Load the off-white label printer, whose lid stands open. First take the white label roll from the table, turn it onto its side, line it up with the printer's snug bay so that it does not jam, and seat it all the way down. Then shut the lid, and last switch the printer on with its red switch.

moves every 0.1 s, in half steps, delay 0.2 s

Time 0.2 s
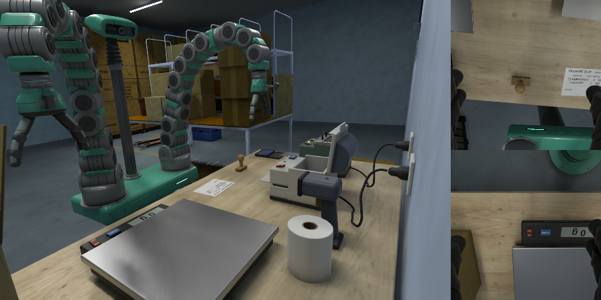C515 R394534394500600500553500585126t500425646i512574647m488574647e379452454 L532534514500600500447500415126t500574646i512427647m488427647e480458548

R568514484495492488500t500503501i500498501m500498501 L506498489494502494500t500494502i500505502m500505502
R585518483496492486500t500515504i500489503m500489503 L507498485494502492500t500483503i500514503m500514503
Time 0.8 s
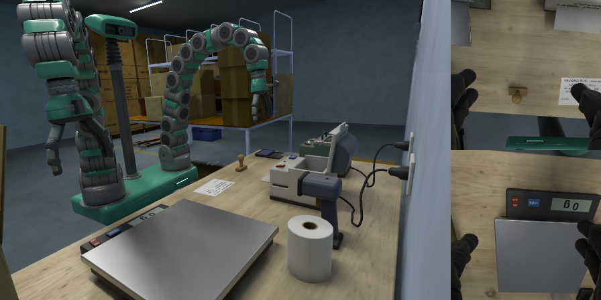C515 R414538390510599498547498588108t500438648i512563649m488563649e384454449 L534534510507600495446500416103t500559649i512439649m488439649e477457548

R599520480493490483500t500492497i500506497m500506497 L511498472488504486500
R599520480495490484500i500504498m500504498 L511496472488502484500
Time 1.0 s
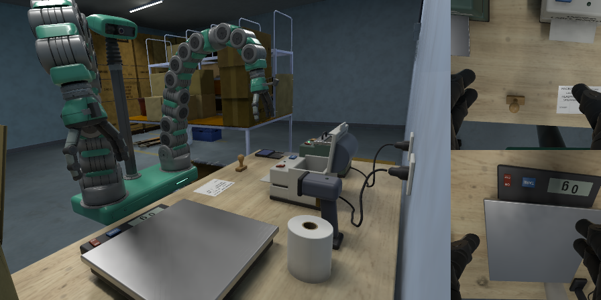C515 R427541387517598496542497591107t500438648i512562649m488562649e388456446 L535533506514598490445499417110t500563647i512436648m488436648e474457549

R599520480495490484500 L512496470488502484500
R600520478494490481500 L509498471488504484500
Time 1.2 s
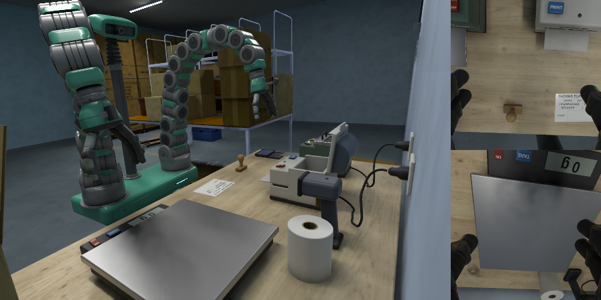C515 R438543385523597495538496592110t500436647i512564648m488564648e391458443 L537533503519597485443499418121t500569646i512432647m488432647e473457549

R597520479494490481500i500501500m500501500e536524472 L511498474488504484500
R597520479493490483500 L511496474488504484500
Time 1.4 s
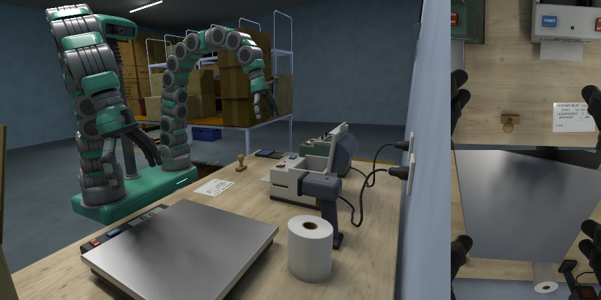C515 R449545383529596494535496594117t500432645i512566647m488566647e395460439 L538533500525595481443499418122t500570645i512431647m488431647e471457549

R597522479493490483500 L511498472488504484500
R599522480493490483500 L512498470488502484500
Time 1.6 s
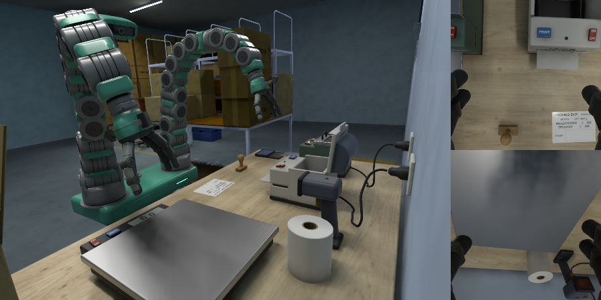C515 R457547381534594494532495595117t500432645i512567646m488567646e400463435 L539532497529593478441499419122t500570645i512431647m488431647e469457550

R597522479493490483500 L509500471488502486500
R597522479494490481500 L511498472486504485500
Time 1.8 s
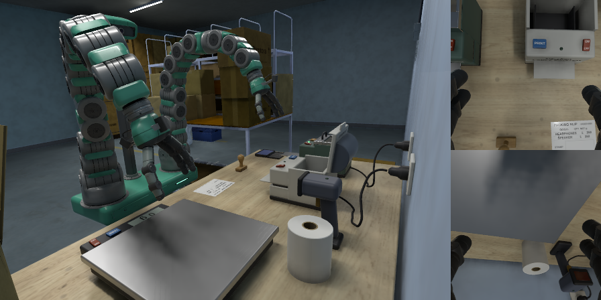C515 R471550378540591493527496596118t500432645i512567647m488567647e405466432 L541532493535590473440499420122t500570645i512431647m488431647e467457550

R597518479494492481500 L511496472488504484500
R598520477493492483500 L509498473490502484500
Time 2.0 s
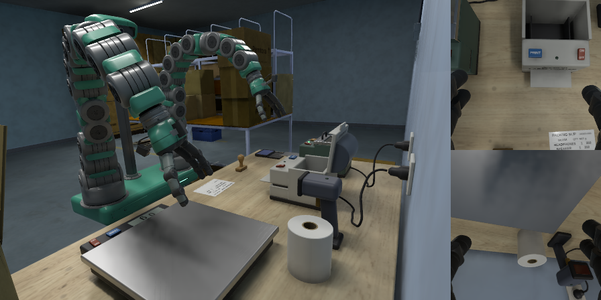C515 R479552376544589493524496597118t500432645i512567647m488567647e410469427 L542532491539587470440499420122t500570645i512431647m488431647e466458550

R599522480493490483500 L510498476488502486500
R597524481495490484500 L509498478490504486500
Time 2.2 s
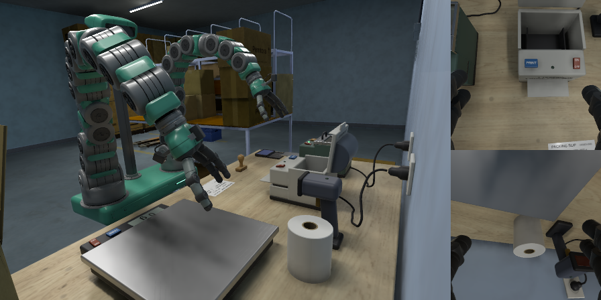C515 R493554373551585492519497598118t500432645i512567647m488567647e414473423 L543531487545582465438500421122t500570645i512431647m488431647e465458550

R597528479495492484500 L509496480491504489500
R588532482494494486500 L505498485492502491500
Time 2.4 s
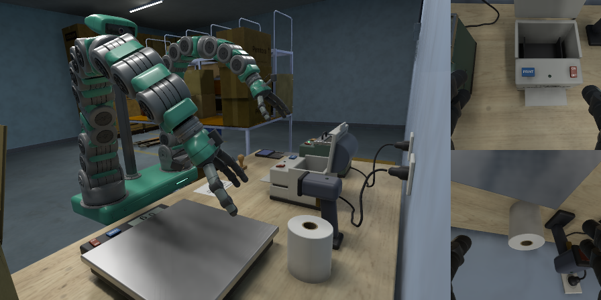C515 R501556372555583493516498599118t500432645i512567647m488567647e420478419 L544531485547579462438499422122t500570645i512431647m488431647e464459549

R571540487495494490500 L503500490496500494500
R551532491 L502500492497500495500
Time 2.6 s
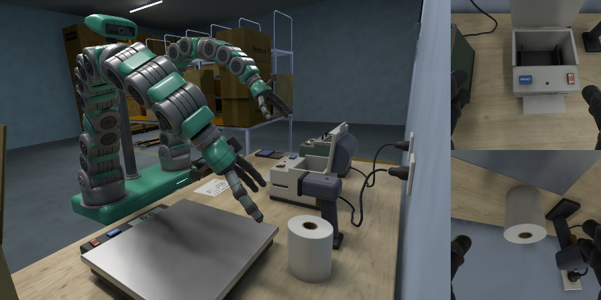C515 R514559369561579494512499599118t500432645i512567647m488567647e426484415 L546530482551575458436500423122t500570645i512431647m488431647e463460549

R531524495 L504500493497502495500
R515516499499500497500 L502500494497502497500
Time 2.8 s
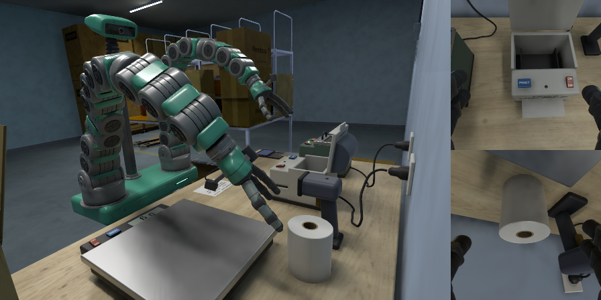C515 R521563368563577494510499600118t500432645i512567647m488567647e432489413 L546531481552574457437500423122t500570645i512431647m488431647e463460549

R504508499 L501498498
hold
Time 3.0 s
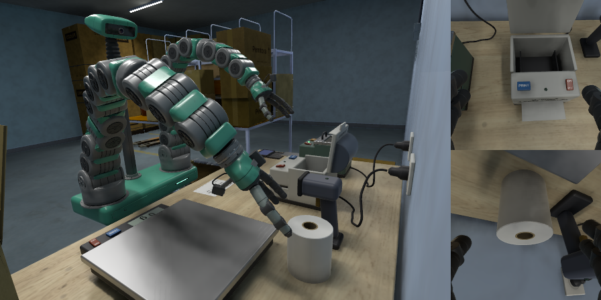C515 R524566367563577494510500600118t500432645i512567647m488567647e435492412 L546531480553572456436500423122t500570645i512431647m488431647e463460549

hold
R501500498t500501500i500499500m500499500
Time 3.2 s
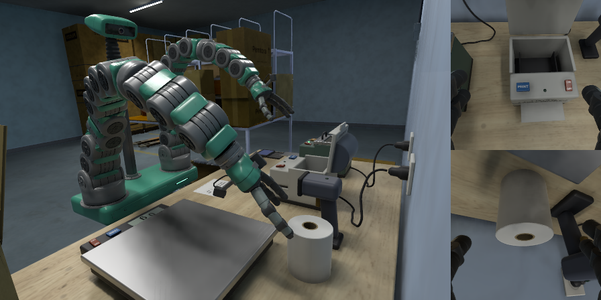C515 R524566367564577494510500600118t500432645i512567647m488567647e435493412 L546530480553572455436500423122t500570645i512431647m488431647e463461549

R505510497t500506500i500495500m500495500
R513522498
R527542496t500503501i500498501m500498501
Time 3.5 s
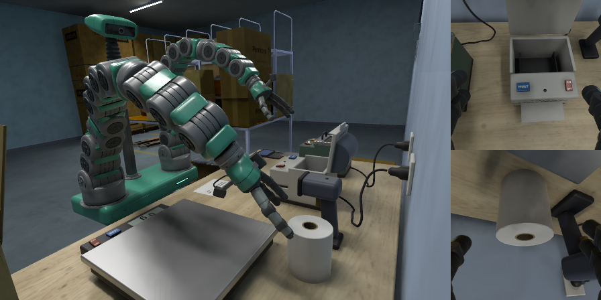C515 R525566367564577494510500600118t500432645i512567647m488567647e435493412 L546530480553572455436500423122t500570645i512431647m488431647e463461549

R538556493t500513502i500490502m500490502
R542558495t500501500i500499500m500499500
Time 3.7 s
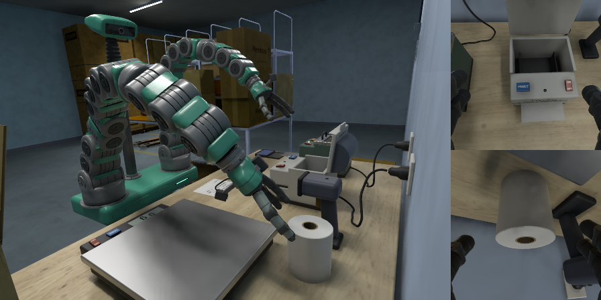C515 R525568367564577494510500600112t500435645i512564647m488564647e436494411 L546530480553572455436500423122t500570645i512431647m488431647e463461549

R539552496t500510502i500490501m500490501
R530536497t500494499i500503499m500503499
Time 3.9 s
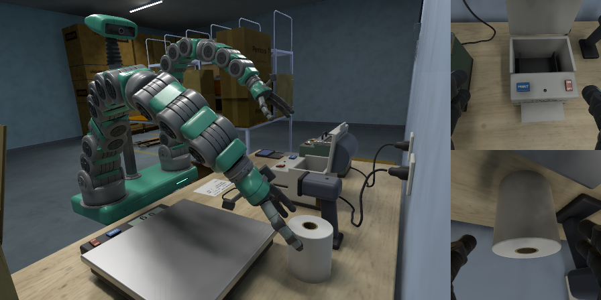C515 R529573366564577494510500600109t500437646i512563647m488563647e441499410 L546530480553572455436500423122t500570645i512431647m488431647e463461549

R517518499
R506510500
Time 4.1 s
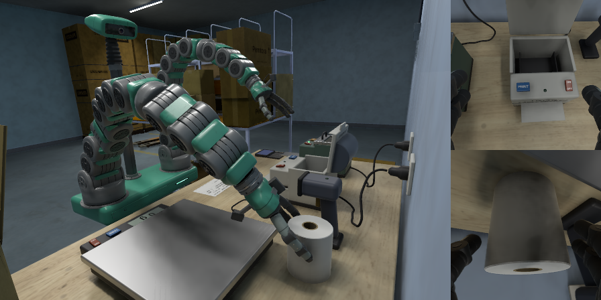C515 R533579366564577494510500600099t500442646i512559648m488559648e445504409 L546530480553572455436500423122t500570645i512431647m488431647e463461549

R502504501
hold
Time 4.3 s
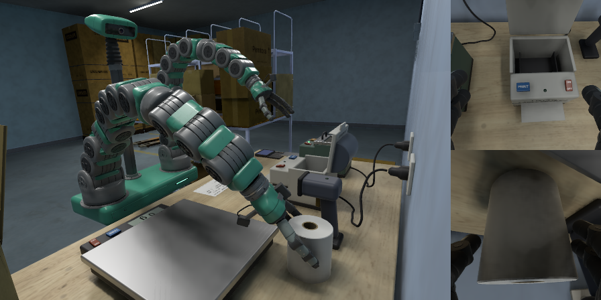C515 R536583365564577494510500600102t500440646i512559647m488559647e447506408 L546530480553572455436500423122t500570645i512431647m488431647e463461549

hold
R503500499t500507500i500496500m500496500
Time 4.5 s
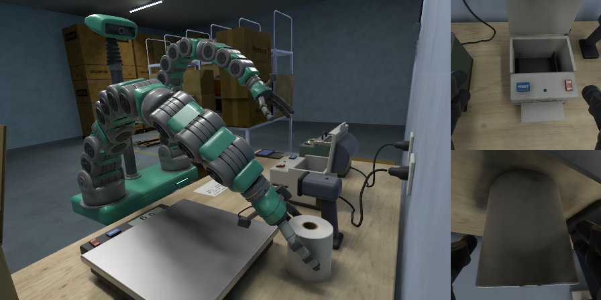C515 R537583366564577494510500600106t500438646i512561647m488561647e447507408 L546530480553572455436500423122t500570645i512431647m488431647e463461549

R503502499t500506500
R502504501
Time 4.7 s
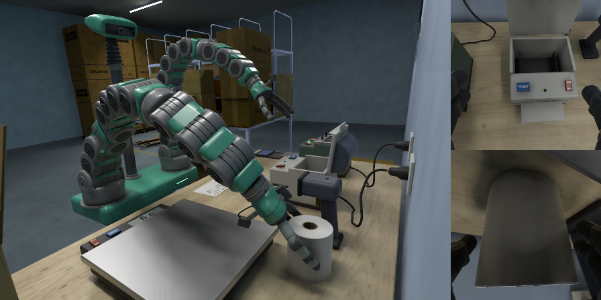C515 R537583366564577494510500600106t500438646i512561647m488561647e447507408 L546530480553572455436500423122t500570645i512431647m488431647e463461549

Ri500496500m500496500
R502502501t500501500i500496500m500496500
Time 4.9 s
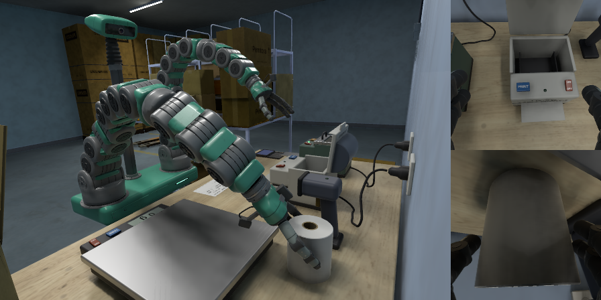C515 R537583365564577494510500600098t500443646i512558647m488558647e448507408 L546530480553572455436500423122t500570645i512431647m488431647e463461549

Rt500502500i500496500m500496500
Rt500503500i500496500m500496500
Rt500503500i500496500m500496500
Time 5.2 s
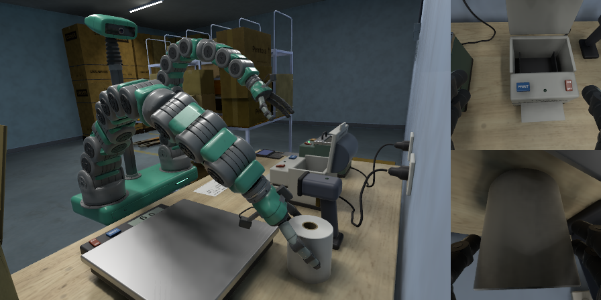C515 R537584366564577494510500600094t500444646i512555647m488555647e448507408 L546530480553572455436500423122t500570645i512431647m488431647e463461549

Rt500503500i500496500m500496500
Rt500503500i500496500m500496500
Rt500503500i500496500m500496500
Rt500503500i500501500m500501500
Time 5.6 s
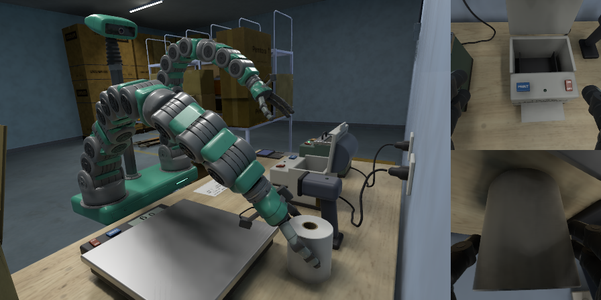C515 R537584366564577494510500600086t500447646i512550647m488550647e448507408 L546530480553572455436500423122t500570645i512431647m488431647e463461549

Rt500504500i500497500m500497500
Rt500516500i500487500m500487500
Rt500527497i500478498m500478498
Rt500529496i500476498m500476498
R500498500t500531495i500475497m500475497
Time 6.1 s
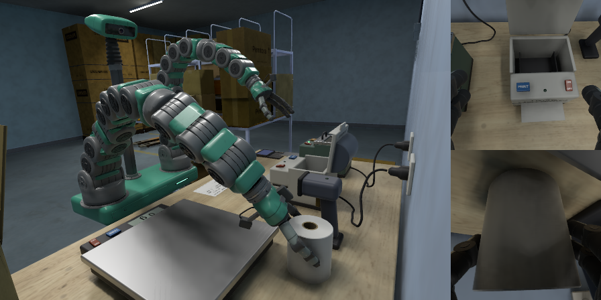C515 R537584366564577494510500600082t500450646i512549647m488549647e448507408 L546530480553572455436500423122t500570645i512431647m488431647e463461549

R500486500i500475497m500475497 L499498497499500502500
R498470499501502498500 L497494497499500504500
R494440500503502497500 L497490495498500506500
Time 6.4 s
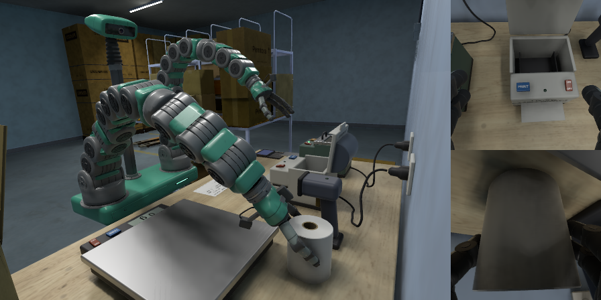C515 R537584366564577494510500600081t500450646i512548647m488548647e448507408 L546530480553572455436500423122t500570645i512431647m488431647e463461549

R487414500506500496500 L496486492497500510500
R483400501508498494500 L493482489496500513500
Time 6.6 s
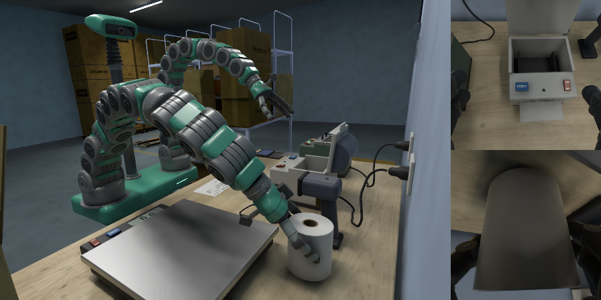C515 R537581365564576493510500599081t500451645i512548647m488548647e447506409 L546530480552572455436499423122t500570645i512431647m488431647e463460549

R479396500511498491500 L490480486497500516500
R479394501511500491500 L490474484494500517500
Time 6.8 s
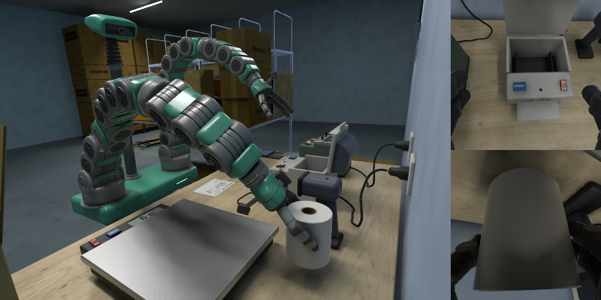C515 R536573366565576495510498599081t500451645i512548647m488548647e445502409 L546528479550574454436496423122t500570645i512431647m488431647e464460550

R481394506511500491500 L489472482494500519500
R484404524516498488500 L491474482496502520500
